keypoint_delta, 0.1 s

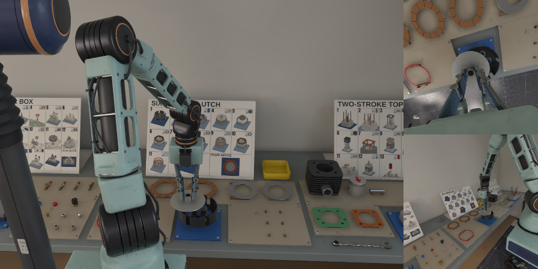R -54 703 947, -1 100 0, 100 1 -6, 23. Base. Camera 824, -1 47 88, 100 2 0

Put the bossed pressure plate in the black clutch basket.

R526500498511500500495500501
